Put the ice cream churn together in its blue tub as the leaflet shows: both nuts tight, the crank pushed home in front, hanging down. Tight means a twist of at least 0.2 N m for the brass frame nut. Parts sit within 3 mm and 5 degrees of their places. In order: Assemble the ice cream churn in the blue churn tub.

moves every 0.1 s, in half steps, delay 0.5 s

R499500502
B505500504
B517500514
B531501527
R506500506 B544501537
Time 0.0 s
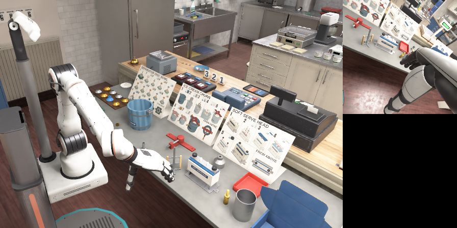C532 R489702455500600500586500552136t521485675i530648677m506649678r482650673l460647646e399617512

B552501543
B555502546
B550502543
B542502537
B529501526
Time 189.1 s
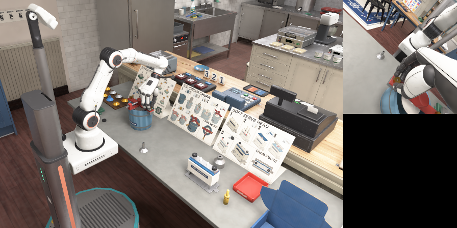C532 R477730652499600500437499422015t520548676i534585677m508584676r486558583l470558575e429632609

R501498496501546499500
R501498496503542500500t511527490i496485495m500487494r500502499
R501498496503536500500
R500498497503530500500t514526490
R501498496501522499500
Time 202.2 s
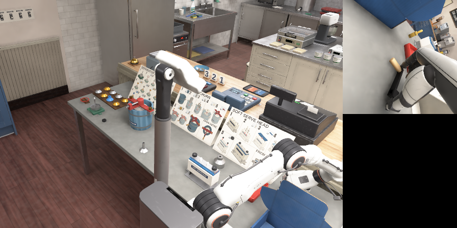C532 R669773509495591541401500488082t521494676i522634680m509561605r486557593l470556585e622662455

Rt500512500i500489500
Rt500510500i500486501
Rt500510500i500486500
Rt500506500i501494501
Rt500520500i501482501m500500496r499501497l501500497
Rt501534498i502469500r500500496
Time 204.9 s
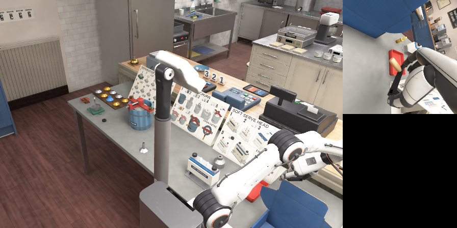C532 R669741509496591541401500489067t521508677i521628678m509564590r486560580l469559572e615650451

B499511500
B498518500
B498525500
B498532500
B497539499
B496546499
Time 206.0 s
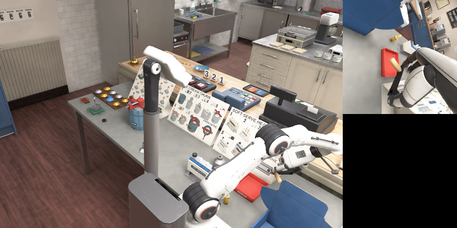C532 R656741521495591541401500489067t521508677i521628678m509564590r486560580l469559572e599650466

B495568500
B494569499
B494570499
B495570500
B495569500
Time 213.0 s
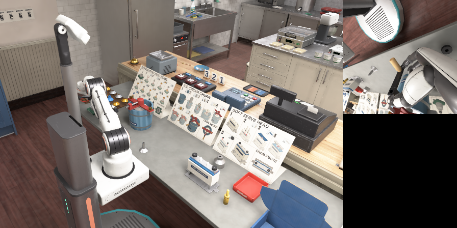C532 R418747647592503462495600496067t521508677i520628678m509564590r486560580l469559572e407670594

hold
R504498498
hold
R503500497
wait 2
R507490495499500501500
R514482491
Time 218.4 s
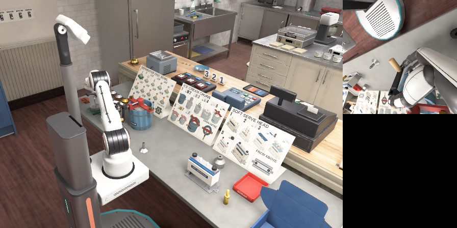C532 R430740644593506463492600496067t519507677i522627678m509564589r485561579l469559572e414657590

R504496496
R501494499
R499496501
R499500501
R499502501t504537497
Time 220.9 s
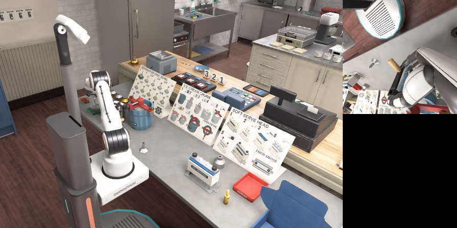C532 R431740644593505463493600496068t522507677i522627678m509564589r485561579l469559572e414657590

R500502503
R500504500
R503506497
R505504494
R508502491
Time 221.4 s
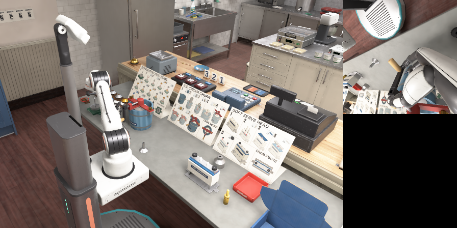C532 R431740645593506463492600496067t523508677i520628678m509564589r485561579l469559572e415658591

R508500491
R508496491
R505494494
R503494500
R500496503
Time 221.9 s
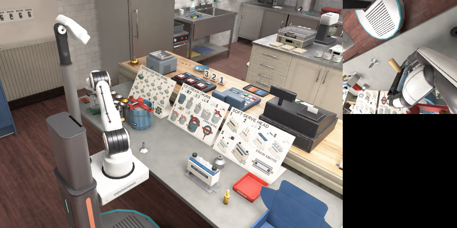C532 R431741645593505463493600496068t523506677i520627678m509564589r485561579l469559572e415657591

R497498503
R497502503t501538497i503463498
R500504500
R503502497
R507500495
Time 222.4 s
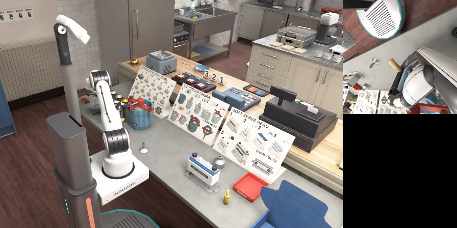C532 R431740645593505463492600496067t522508677i520628678m509564589r485561579l469559572e415657591

R508498497
R507498501
R509500502
hold
Rt499538497i504464498
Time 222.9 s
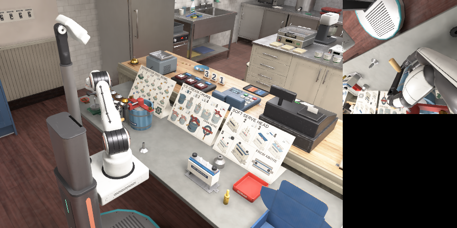C532 R431741645593506463492600496068t523507677i520627678m509564589r485561579l469559572e415658591

hold
Rt499539496
hold
hold
R507500501
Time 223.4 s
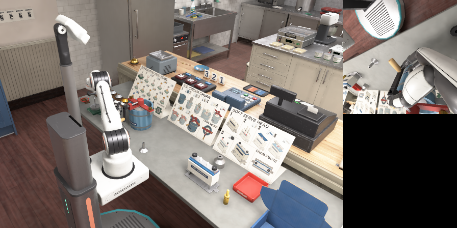C532 R432741645593505463493600496067t523507677i521627678m509564589r485561579l469559572e415658591

R509500502499504501500
R510500506499508501500
R512500511499510504500
R513500509499510504500
R512500508499510501500
R512500508499508501500
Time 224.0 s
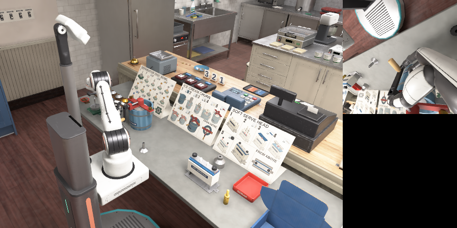C532 R432740646592505462493600496067t522507677i522627678m509564589r485561579l469559572e415659592

R512500508497504503500
R510500506
R510498506497500503500
R512498505
hold
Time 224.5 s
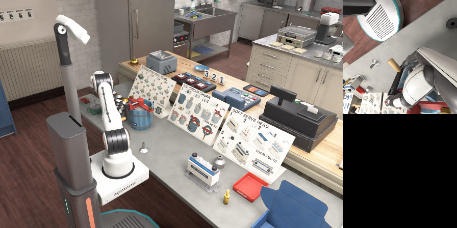C532 R434740649588506453491600496067t522507677i522627678m509564589r485561579l469559572e417663595

Rt494538496
hold
hold
Rt497519499i501481500
Rt501500500i500499500
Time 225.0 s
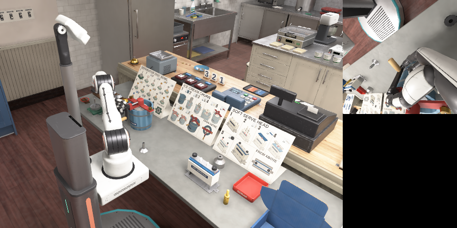C532 R435740650588506453491599495067t526508677i522628678m509564589r485561579l469559572e418665596

Rt500499500i500501500
R507500501t499498500i500501500
Rt499499500i500501500
Rt499498500i500502500
Rt498490500i500508500m500499506r500498505l501498504
Rt496489500i500508500m500499508l500498504
Rt496494500i499504500m500501510r500498510l501497508
Rt497500500i499499500m500500509r500499507l500499505
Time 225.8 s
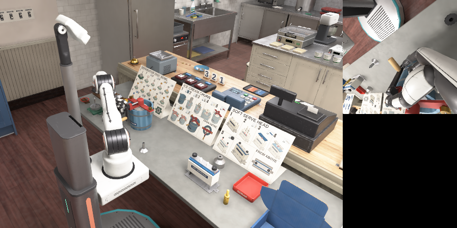C532 R436740650588506453490599495071t527504677i522630678m509564589r485561579l469559572e419665597

Ri500498500m500499507r500500505l501500504
Rm500499505r500500503l501500502
Rr500500503l501499503
Rl500500502
Rr500499502l500500502
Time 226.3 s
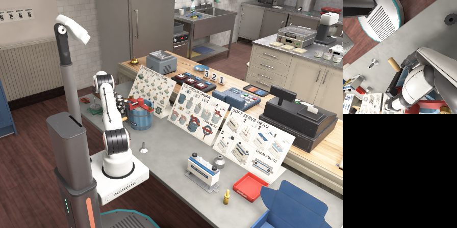C532 R436741650588507453490599494085t522494677i521638678m509563600r486558589l469556580e419665597

R497498500
R489498504
R478496510
R466494518
R456488523l501500500
R449482524
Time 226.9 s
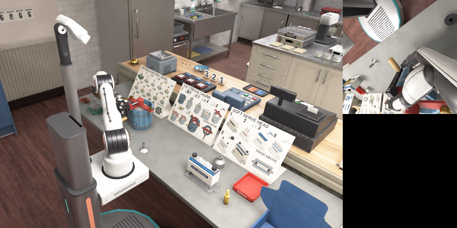C532 R436741650588507453490599494083t522495677i521637678m509562605r486557593l469556584e418665597

R446474525
R457476518
R476488506
hold
hold
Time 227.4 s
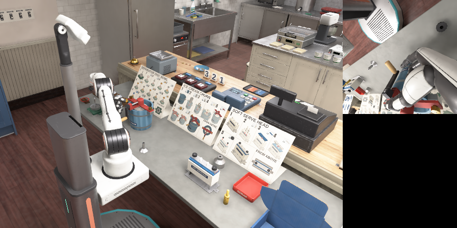C532 R427739655588507453489599495083t522495677i521637678m509562605r486557594l470556584e414676600

hold
R504500496500500500500
hold
hold
R501498496
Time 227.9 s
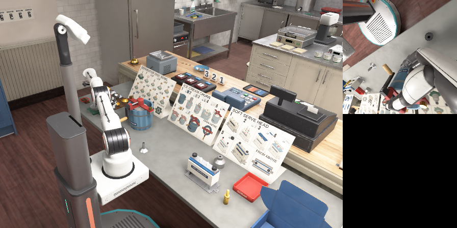C532 R419735659588507453489599495083t522495677i521637678m509562605r486557594l470556584e411685602

hold
hold
hold
hold
hold
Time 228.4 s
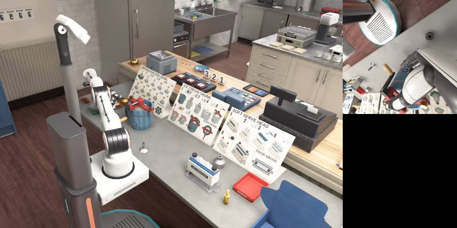C532 R419735659588507453489599494083t522495677i521637678m509562605r486557594l470556584e411685602

hold
hold
hold
hold
hold
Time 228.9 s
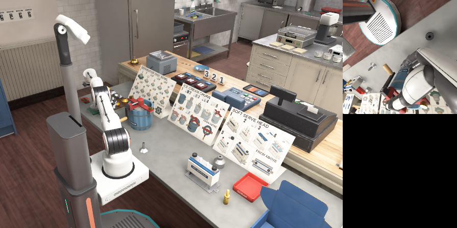C532 R419735659588507453489599494083t522495677i521637678m509562605r486557594l470556584e411685602

hold
hold
hold
hold
hold
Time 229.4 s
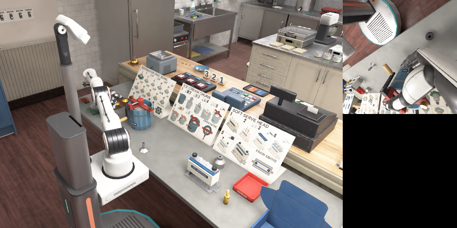C532 R419735659588507453489599494083t522495677i521637678m509562605r486557594l470556584e411685602

done
